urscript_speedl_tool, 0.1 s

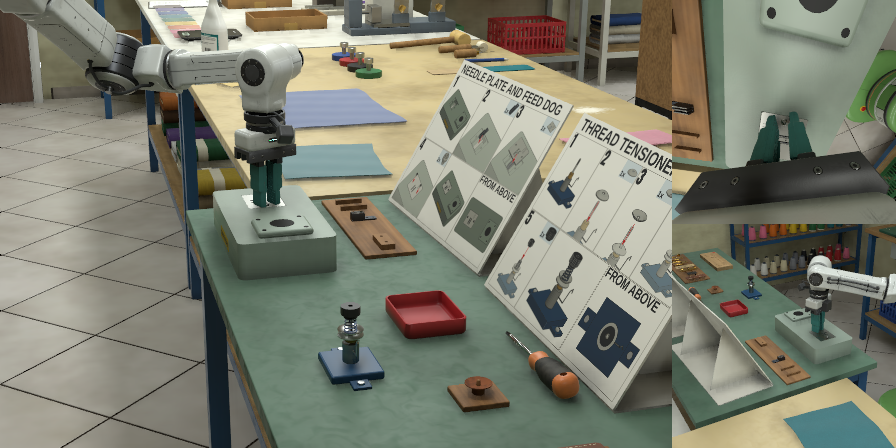R -124 564 1841, 0 100 0, -81 0 -59, 17. Camera 638, 0 32 95, 100 1 0

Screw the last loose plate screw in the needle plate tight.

speedl(in_tool([0.000, 0.000, 0.000, 0.00, 0.00, 0.00]), a=5)
rq_move(254)
